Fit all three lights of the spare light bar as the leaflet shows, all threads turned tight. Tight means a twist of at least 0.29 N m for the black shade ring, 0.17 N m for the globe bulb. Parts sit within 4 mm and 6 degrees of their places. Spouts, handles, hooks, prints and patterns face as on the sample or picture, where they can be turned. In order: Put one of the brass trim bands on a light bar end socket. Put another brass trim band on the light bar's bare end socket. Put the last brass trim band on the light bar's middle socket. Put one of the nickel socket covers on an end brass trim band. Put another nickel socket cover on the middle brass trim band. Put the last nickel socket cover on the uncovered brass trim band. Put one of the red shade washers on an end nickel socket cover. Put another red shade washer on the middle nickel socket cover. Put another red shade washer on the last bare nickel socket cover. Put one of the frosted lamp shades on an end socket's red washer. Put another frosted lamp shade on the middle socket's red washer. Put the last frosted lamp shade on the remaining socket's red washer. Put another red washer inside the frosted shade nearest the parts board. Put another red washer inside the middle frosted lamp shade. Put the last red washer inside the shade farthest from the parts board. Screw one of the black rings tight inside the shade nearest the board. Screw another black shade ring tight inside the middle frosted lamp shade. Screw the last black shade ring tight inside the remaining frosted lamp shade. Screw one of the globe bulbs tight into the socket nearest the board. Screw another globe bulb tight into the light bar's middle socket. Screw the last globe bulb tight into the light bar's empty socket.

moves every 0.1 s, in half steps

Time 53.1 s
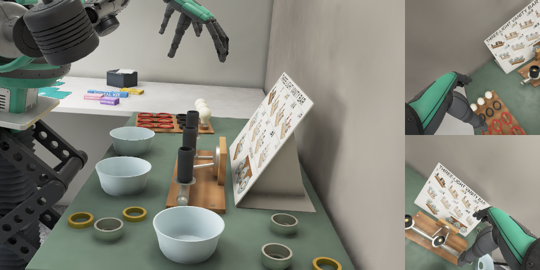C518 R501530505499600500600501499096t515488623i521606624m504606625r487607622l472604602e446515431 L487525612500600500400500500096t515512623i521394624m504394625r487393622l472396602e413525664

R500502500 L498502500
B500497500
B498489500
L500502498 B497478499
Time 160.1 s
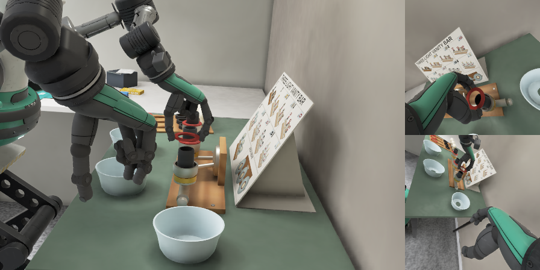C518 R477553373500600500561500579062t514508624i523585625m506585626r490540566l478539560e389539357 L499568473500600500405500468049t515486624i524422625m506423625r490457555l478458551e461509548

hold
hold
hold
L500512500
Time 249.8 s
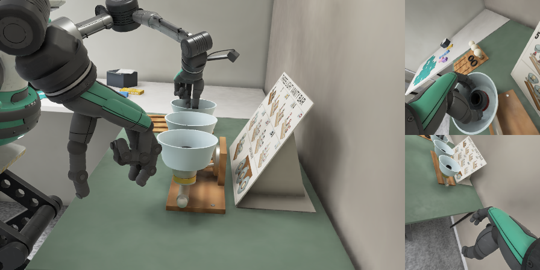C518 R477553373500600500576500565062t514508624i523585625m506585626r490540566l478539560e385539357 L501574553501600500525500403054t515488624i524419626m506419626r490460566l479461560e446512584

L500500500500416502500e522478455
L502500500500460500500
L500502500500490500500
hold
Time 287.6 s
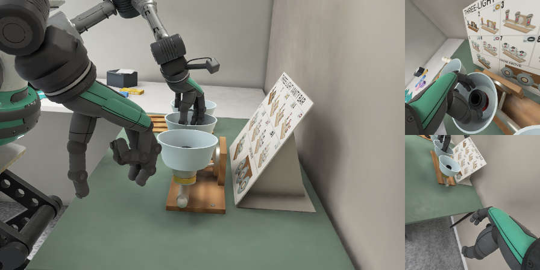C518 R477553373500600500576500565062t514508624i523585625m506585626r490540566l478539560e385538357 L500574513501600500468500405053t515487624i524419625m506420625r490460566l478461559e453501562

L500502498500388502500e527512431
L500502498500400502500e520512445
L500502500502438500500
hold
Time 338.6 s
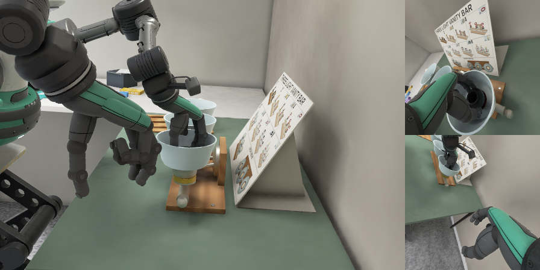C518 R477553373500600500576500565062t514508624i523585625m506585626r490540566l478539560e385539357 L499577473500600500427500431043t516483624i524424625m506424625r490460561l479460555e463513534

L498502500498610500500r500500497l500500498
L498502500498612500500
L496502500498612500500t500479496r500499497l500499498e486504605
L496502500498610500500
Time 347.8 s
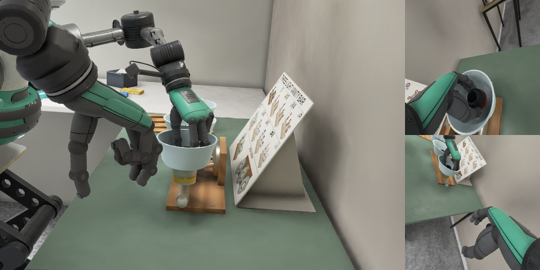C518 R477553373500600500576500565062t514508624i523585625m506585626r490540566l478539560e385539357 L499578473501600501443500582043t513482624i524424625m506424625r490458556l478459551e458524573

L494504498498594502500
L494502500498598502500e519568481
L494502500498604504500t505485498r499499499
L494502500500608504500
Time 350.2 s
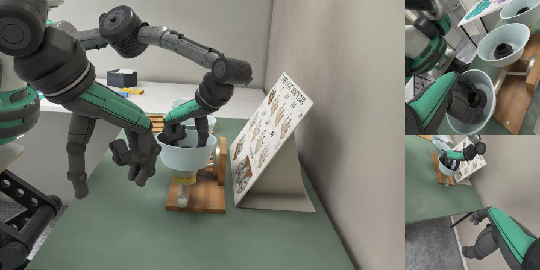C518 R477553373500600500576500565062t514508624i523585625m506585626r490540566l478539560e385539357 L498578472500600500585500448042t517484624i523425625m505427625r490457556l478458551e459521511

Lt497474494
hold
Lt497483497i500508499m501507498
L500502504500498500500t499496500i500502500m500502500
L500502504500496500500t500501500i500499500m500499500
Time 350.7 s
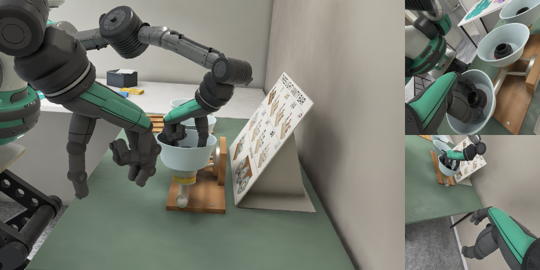C518 R477553373500600500576500565062t514508624i523585625m506585626r490540566l478539560e385539357 L499578472500600500586500448044t517485625i523425626m505427625r490457556l478458551e459521511

L500502502500496500500t500501500i500499500m500499500
L500498502500494500500t500501500i500498500m500498500
L498484500500486500500t501502500i500497500m500497500e494484498
L498476500500468498500t500503500i500496500m501493500r500501502l500501501e498478504
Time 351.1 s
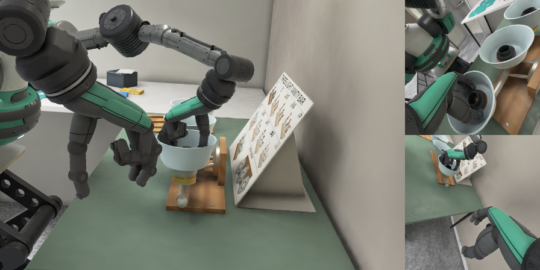C518 R477553373500600500576500565062t514508624i523585625m506585626r490540566l478539560e385539357 L499576473500600500589500455050t517487625i523422626m505424625r490457556l478458551e459521512

L498482500500434498500t499502500m501493500r500502506l501503503e515490537
L500496500500402500500t498500500m501496500r500501504l500501504e529502585
L502502502500388502500r500500503l500501503e531506617
L500506502500386502500r500501505l500499504e529514633
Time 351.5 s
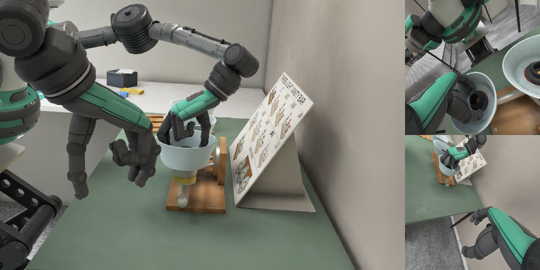C518 R477554373500600500576500565062t514508624i523585625m506585626r490540566l478539560e385539357 L499575473500600501598500520054t515488625i523419626m506419625r490459561l478460555e463520526

L502496500500384500500l501501504e516514645
L498496500498384500500l501501504e504526648
L498496500498384500500r500500502
L500496500498384500500
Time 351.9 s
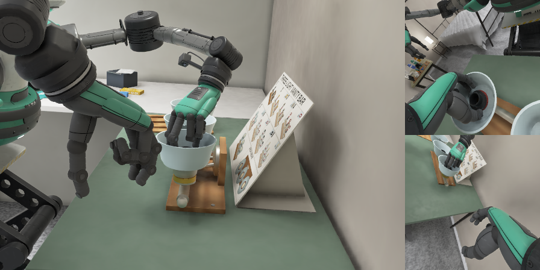C518 R477553373500600500576500565062t514508624i523585625m506585626r490540566l478539560e385539357 L499574473500600501552499585054t515488625i523419626m506419625r490460566l479461559e465523554

L500498498498384500500
L500500498498386500500e453432568
L500500500498392498500
L500498500498398498500e442382490
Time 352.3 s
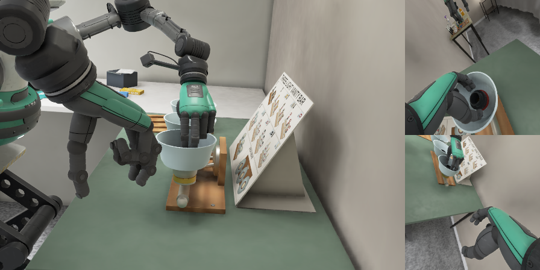C518 R477553373500600500576500565062t514508624i523585625m506585626r490540566l478539560e385539357 L499574473500600501476499597054t515488625i523419626m506419625r490460566l479461560e456511567

L498500496500402500500
L498500496500404500500
L498500500500410500500e396368354
L502500502502418498500e396402346
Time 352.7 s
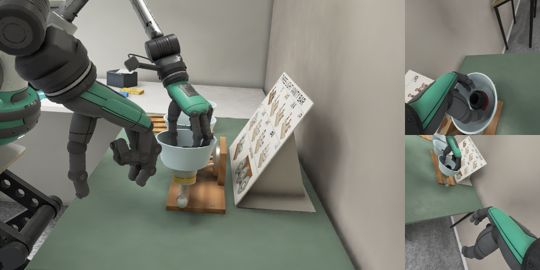C518 R477553373500600500576500565062t514508624i523585625m506585626r490540566l478539560e385539357 L499574472499600500422499562054t515488625i523419626m506419625r490460566l479461560e440483548

L502500504502424498500e427450387
L502502502502422500500e465484433
L502504500500406500500e494504454
L502502498500408498500e511512466
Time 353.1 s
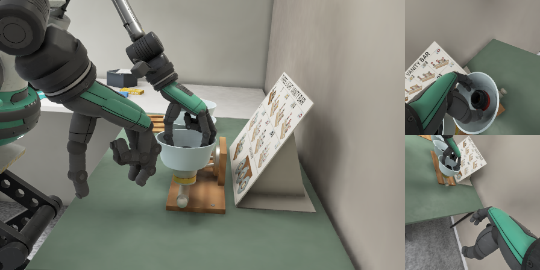C518 R477553373500600500576500565062t514508624i523585625m506585626r490540566l478539560e385539357 L499574473500600500400500506054t515488625i523419626m506419625r490460566l479461560e430477530

L500500496500444498500
hold
L498502500
hold
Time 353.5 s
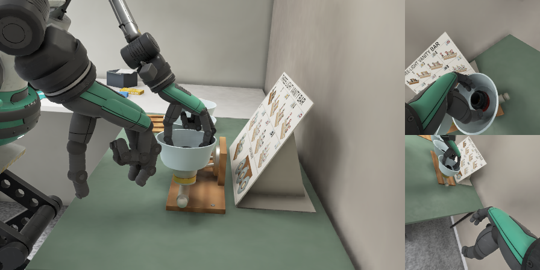C518 R477553373500600500576500565062t514508624i523585625m506585626r490540566l478539560e385539357 L499574473500600500400500491054t515488625i523419626m506419625r490460566l479461560e432479527

L500508500t500495500i500504500m500505500
L500526498500504500500i500505500e520510507
L500534496500506500500t500495500i500505500m500505500e531516513
L500524498500506502500t500496500i500505500m500505500e525514517
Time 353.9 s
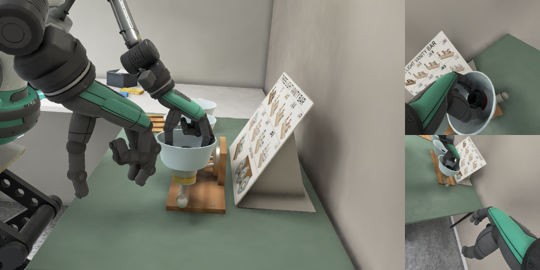C518 R477553373500600500576500565062t514508624i523585625m506585626r490540566l478539560e385539357 L499577472501600500400501493045t515484625i523424626m506424625r490460566l479461560e435480528

L500514500500508502500i500502500m500501500e519510523
L500514500500514502500t500493499i500503499m500503499r500500498l500499499e523512535
L500514500500526502500t500491499i500504499l501499498e532518555
L500514500500542504500m501503499r500500497l501500497e547532582
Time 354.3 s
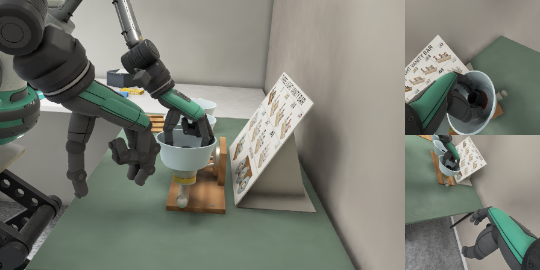C518 R477553373500600500576500565062t514508624i523585625m506585626r490540566l478539560e385539357 L499577472502600500400502506043t518483625i523424625m505425625r490460564l479460558e439482534

L500512498500556504500t498490498i500506499m501504499r500500497l500500498e556550604
L502512498500562504500t495491498l500500498e556566610
L502514496498556502500t493494499i500505500m502502500r500499498l500499498e546568592
L500512496498534502500e526544553
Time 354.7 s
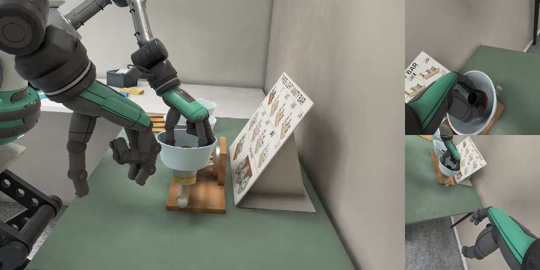C518 R477553373500600500576500565062t514508624i523585625m506585626r490540566l478539560e385539357 L500577472501600499409502541042t521483624i523426625m505427625r490460561l478460555e449493554

L500512500500514502500t491493499i500502500m502500500r500499500l501500500
Lt491491499m502501500
L500512500
Lt491489498i500504499m501503499r500500499
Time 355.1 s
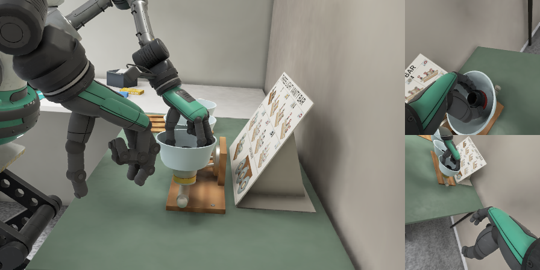C518 R477553373500600500576500565062t514508624i523585625m506585626r490540566l478539560e385539357 L499577472501600499410501543043t519483624i524425625m506425625r490459562l479460555e450495556

hold
L500512500502510502500t490487497i500504499m501505499r500499498l500500499
L502512500502532502500
L502512500500542502500t490485497i500506500m501506499l500499498
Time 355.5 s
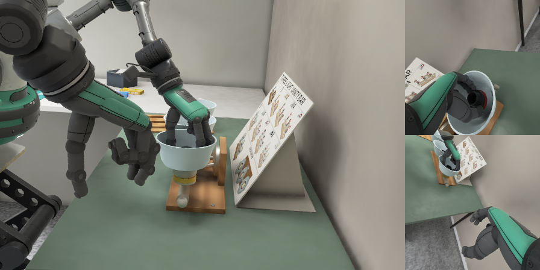C518 R477553373500600500576500565062t514508624i523585625m506585626r490540566l478539560e385539357 L499577472501600500416501554041t520482624i524425625m505426625r490458560l479460555e451496558

L502512502500530500500
L502512500t489489498i500505499m502504499r500500499
L502512498502506502500t490495499i500503499m502501499
Li500502500m502501500r500500501l500501501
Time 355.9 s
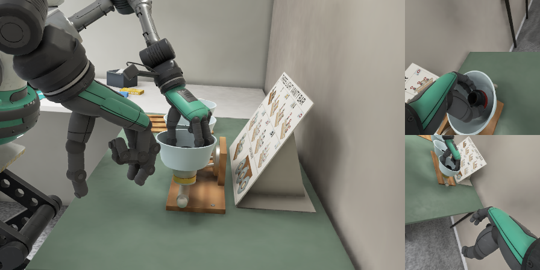C518 R477553373500600500576500565062t514508624i523585625m506585626r490540566l478539560e385539357 L499577472501600499419501559041t522482624i524425625m505426625r490458559l479459553e451499561

hold
Lr500501502l500501502
hold
Lt492496500i500502500m501501500r500500501
L500512500502502502500t497498500i500501500m501500500r500499500l500500499
L500512500502500502500t500501500i500499500m500499500r500499499
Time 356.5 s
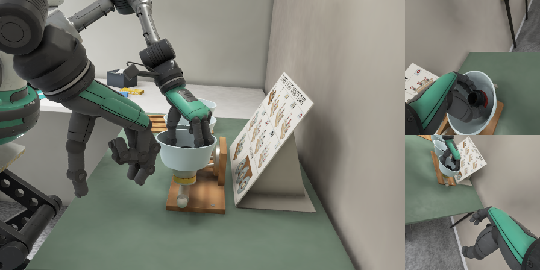C518 R477553373500600500576500565062t514508624i523585625m506585626r490540566l478539560e385539357 L499577472501600499419502559042t523483624i524425626m505426625r490459561l478460555e451499561

Li500498500m500498500
Lt499502500i500498500m500497500
Lt499502500i500497500m500497500
L500512498502500504500t498505500i500494500m500492500r500501501l500500501
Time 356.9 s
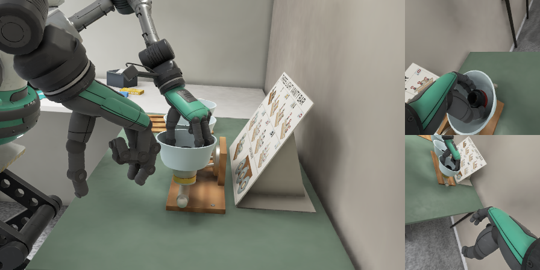C518 R477553373500600500576500565062t514508624i523585625m506585626r490540566l478539560e385539357 L499577472502600499419502559046t523485624i524422626m505425625r490458560l478460554e451498561

Lt495505500i500495500m501491500r500500502
L502510498t494502500m501491500r500500502l500500503
Lm501492500r500500502
Lt497500500m501492500r500500502l501500502
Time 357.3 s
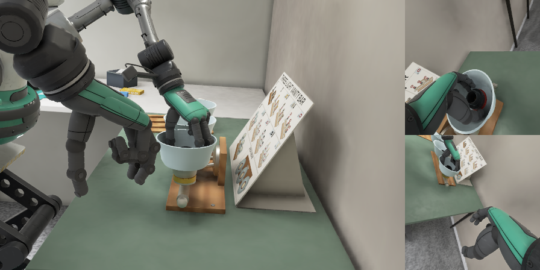C518 R477553374500600500576500565062t514508624i523585625m506585626r490540566l478539560e385539357 L499578473502600499419502559055t517489624i524418626m506420625r490459563l478461557e451498561

Lm502492500r500500502l501500502
Lm502492500r500500502
L504490498t499503500i500497500m502489499
L504466500502500504500m501489499r500501501l500500501e488488504
L507440520502496502500m500490499e475480523
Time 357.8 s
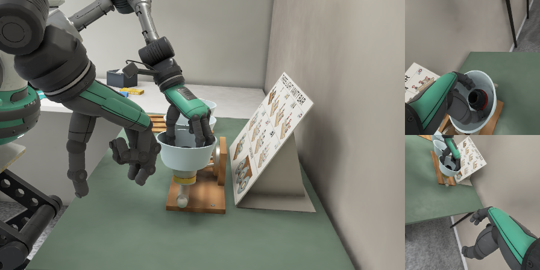C518 R477553373500600500576500565062t514508624i523585625m506585626r490540566l478539560e385539357 L499575473501600499419501558061t515491624i524415626m508415625r490459565l479461559e450497562

L506426546502492502500r500501501e466486549
L503434576500488502500m499497500e465508577
L502456598500486502500m499505500e466526591
L504478610500486500500m499507501e464542598
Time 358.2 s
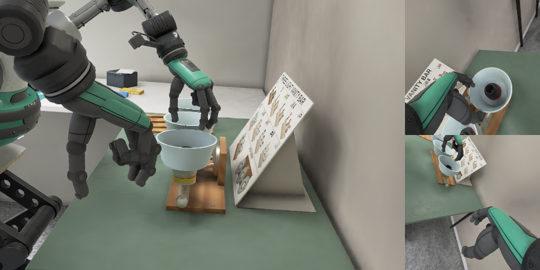C518 R477553373500600500576500565062t514508624i523585625m506585626r490540566l478539560e385539357 L500562487500600499414500552065t515492624i524415626m507409625r490460566l479461560e443498576

L505492614502488500500e456542592
L505502614502488502500m500503500e453546582
L505500614500488502500e449554578
L505502614500486500500
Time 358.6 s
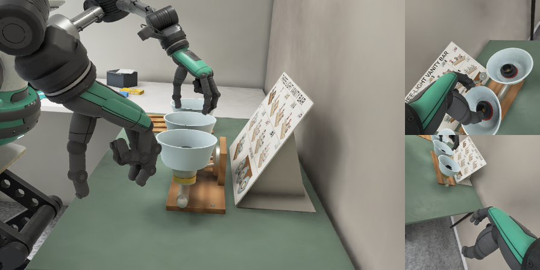C518 R477553373500600500576500565062t514508624i523585625m506585626r490540566l478539560e385539357 L501560510500600499410500544062t515492624i524415626m506414625r490460566l479461560e434509594

L507502616502486500500
L505500614502488500500
L504500612502488500500
L504502612502486500500
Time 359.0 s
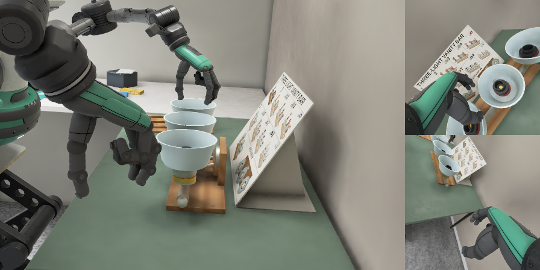C518 R477553373500600500576500565062t514508624i523585625m506585626r490540566l478539560e385539357 L502560534500600499406501535062t515492624i524415626m506415625r490460566l479461560e422520606

L507502614502486502500
L507502614500486502500
L505500614500486500500
L505500614502486500500
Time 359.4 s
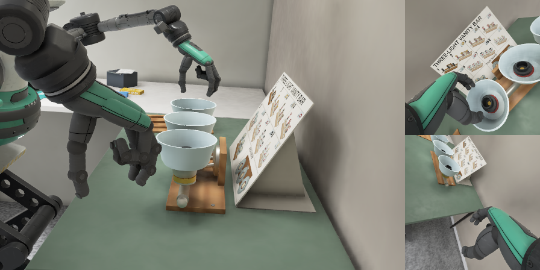C518 R477553373500600500576500565062t514508624i523585625m506585626r490540566l478539560e385539357 L503560558500600499403500526062t515492624i524415626m506415625r490460566l479461560e411531611

L505500614502488500500
L506500612502488500500
L504502612502486500500
L505502614502486500500
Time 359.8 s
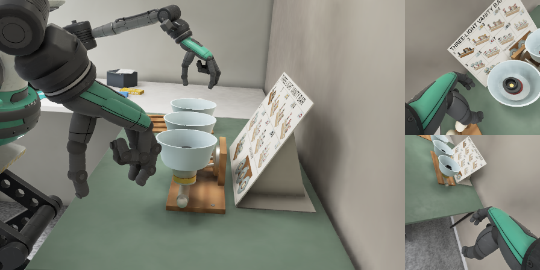C518 R477553373500600500576500565062t514508624i523585625m506585626r490540566l478539560e385539357 L504560581500600500401500517062t515492624i524415626m506415625r490460566l479461560e404537613

L505500614500486500500
L507500614500486500500
L506502612502488500500
L505500614502488500500
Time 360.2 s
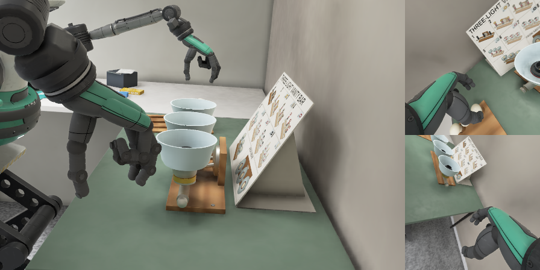C518 R477553373500600500576500565062t514508624i523585625m506585626r490540566l478539560e385539357 L505560605500600499400500507062t515492624i524415626m506415625r490460566l479461560e402539614

L505500614502486500500
L505500614502486500500
L504502612502486500500
L506510610502486500500
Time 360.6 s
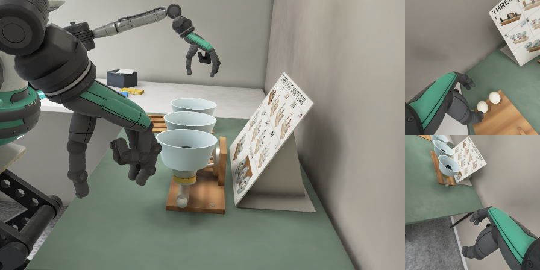C518 R477553373500600500576500565062t514508624i523585625m506585626r490540566l478539560e385539357 L506559629499600499400499498062t515492624i524415626m506415625r490460566l479461560e404537613

L506522610502486500500
L504546598502488500500e526486495
L503570580502488498500e516494495
L502586556502486498500e506504500
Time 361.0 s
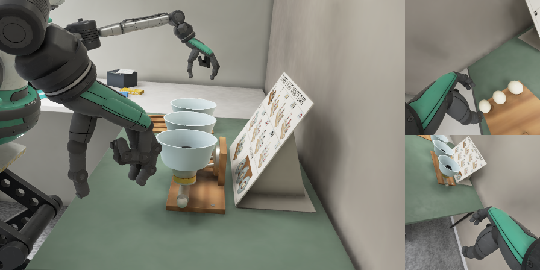C518 R477553373500600500576500565062t514508624i523585625m506585626r490540566l478539560e385538357 L507567649500600499401499489062t515492624i524415626m506415625r490460566l479461560e409535612

L501592532502488500500e500512502
L500574512500492500500e496514504
L502548502e496508502
L502526498
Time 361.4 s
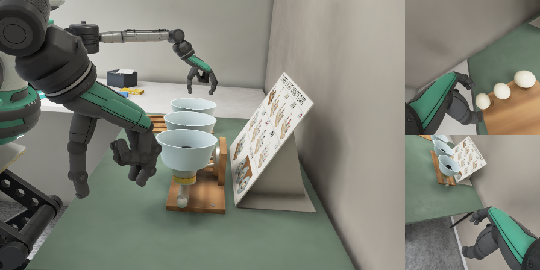C518 R477554373500600500576500565062t514508624i523585625m506585626r490540566l478539560e385539357 L507582653499600499402499482062t515492624i524415626m506415625r490460566l479461560e409537612

L500514498
hold
L500504500
hold
hold
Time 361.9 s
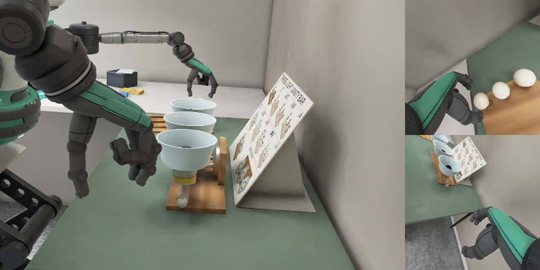C518 R477553373500600500576500565062t514508624i523585625m506585626r490540566l478539560e385539357 L507584653500600500402500482062t515492624i524415626m506415625r490460566l479461560e409537612

hold
L500524500t500495500i500503500m500504500
L500546500t500494500i500504500m500505500
L498554500i500504500m500505500
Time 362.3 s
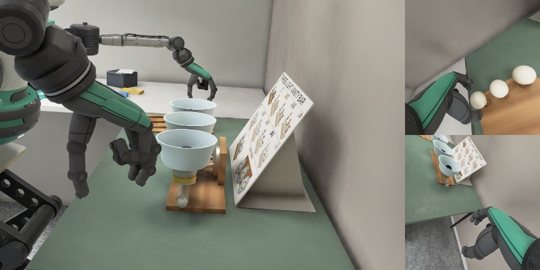C518 R477553373500600500576500565062t514508624i523585625m506585626r490540566l478539560e385539357 L507590653500600500402500483054t515487624i524418626m506419625r490460566l479461560e409538612

L500544500t500496500i500505500m500505500
L498526500t500496500i500505500m500505500
Lt500496500i500505500m500505500
L500502500t500496500i500506500m500505500
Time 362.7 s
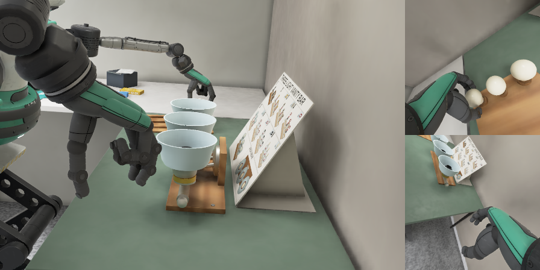C518 R477553373500600500576500565062t514508624i523585625m506585626r490540566l478539560e385539357 L507594653500600500402500483043t515483624i524424626m506425625r490460566l479461560e409539612

Lt500496500i500506500m500505500
Lt500496500i500506500m500505500
Lt500496500i500506500m500505500
Lt500499500i500501500m500501500
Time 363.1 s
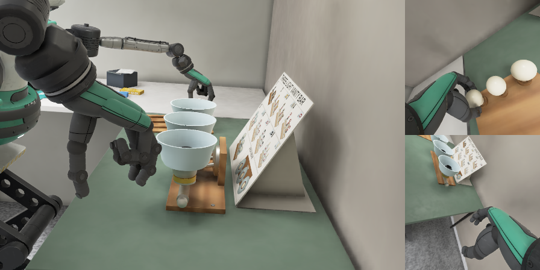C518 R477553373500600500576500565062t514508624i523585625m506585626r490540566l478539560e385539357 L507594653500600500402500483037t515481624i524430626m506429625r490460566l479461560e409539612

Lt501493499i499503499m500502499r500500499l500500499
Lt501486497i499506498m500505498r500500497l500500497
Lt501482496i499509497m500507497l501500497
L500498500500498500500i499508498m500507498r500500497
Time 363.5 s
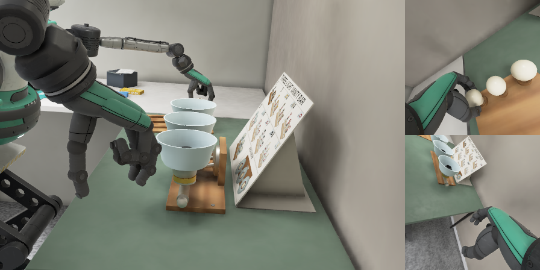C518 R477553373500600500576500565062t514508624i523585625m506585626r490540566l478539560e385539357 L507594653500600500402500482034t515479624i524430625m506430625r491460563l479461557e409539612

L500478500500496500500t501483497i499510498m500508498r500500497l501499498
L500454500500492500500i499509498l500500498
L500432498502480500500r500500497l500500498
L500418496500468500500r500500497l500500498
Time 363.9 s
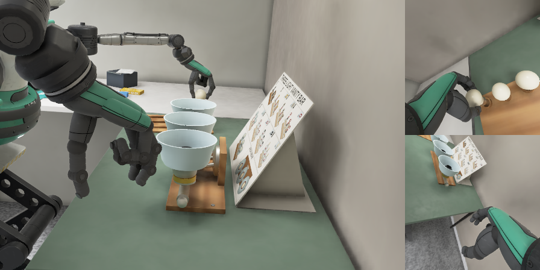C518 R477553373500600500576500565062t514508624i523585625m506585626r490540566l478539560e385539357 L507583653500600500404500472034t515479624i524430625m507430625r491460560l479460554e408538613

L499412486500462500500
L499416474500462500500r499499498l500499498
L498424458500462500500
L498434444500462502500
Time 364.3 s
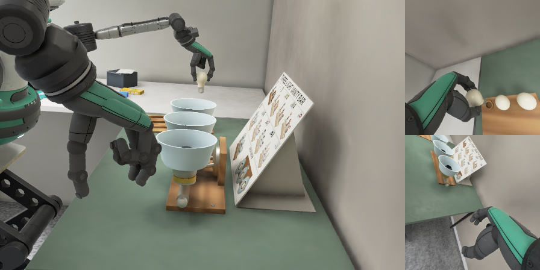C518 R477553373500600500576500565062t514508624i523585625m506585626r490540566l478539560e385539357 L507568648501600500413500450034t515479624i524430625m507430625r490459558l479459552e405537613

L497450428500462502500t502483496r500499499l500499499
L497464416500462502500
L494478410500460500500
L494486406500462500500r500499499
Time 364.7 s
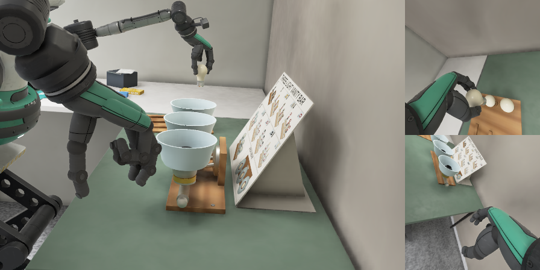C518 R477553373500600500576500565062t514508624i523585625m506585626r490540566l478539560e385539357 L506558630501600501434501425034t515479624i524430625m507430625r490459557l478458551e406536613

L494492406498462502500
Re502500502 L496494406498462502500e534468491
L496496406498462502500e539462484
L494492406500462502500e545458482
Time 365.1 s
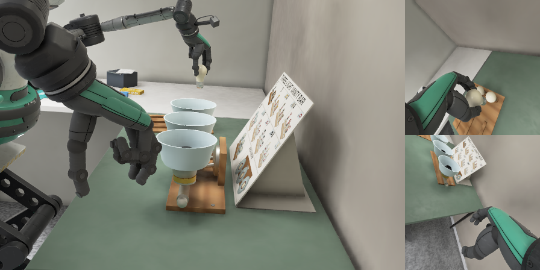C518 R477553373500600500576500565062t514508624i523585625m506585626r490540566l478539560e385539357 L505556611501600500456501410034t515479624i524430625m507430625r490458556l478458551e412531611

L492496406498462504500
L494492406498462502500
L494494406498462502500
L494494406498462502500e561456462
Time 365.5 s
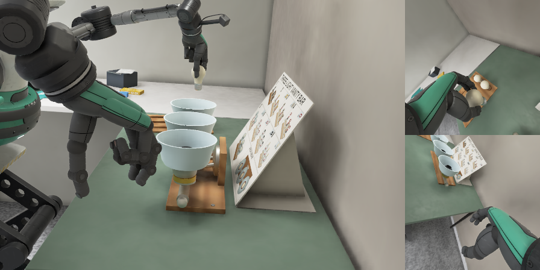C518 R477553373500600500576500565062t514508624i523585625m506585626r490540566l478539560e385540357 L503554592501600501483501402034t515479624i524430625m507430625r490458556l478458551e422524606

L496494404498462504500e556438452
L494494406498462504500e550420440
Re500494500 L494492408498462502500e543416432
L492490408500460500500e539422426
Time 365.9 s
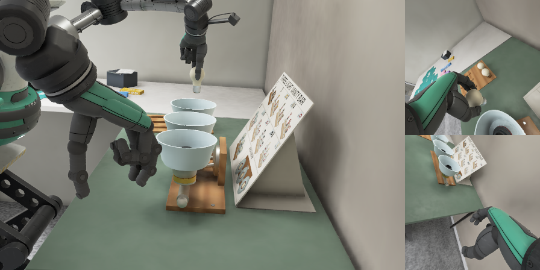C518 R477553373500600500576500565062t514508624i523585625m506585626r490540566l478539560e385540357 L503552575500600500506500400034t515479624i524430625m507430625r490458556l478458551e433509595

L492492408500460500500e539432420
L494498410498462502500e537446420
L497514424498464502500e535470435
L498532442498468500500e532494455
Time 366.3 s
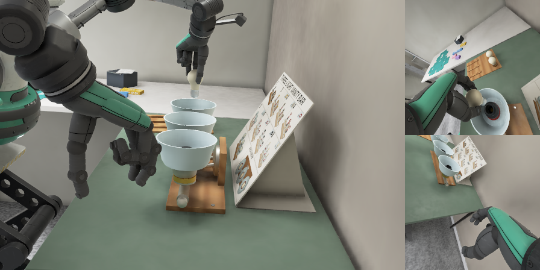C518 R477553373500600500576500565062t514508624i523585625m506585626r490540566l478539560e385539357 L501552556500600501536501407034t515479624i524430625m507430625r490458556l478458551e441498580

L497540468498480500500
L498532488498490500500
L498520500
L498512502
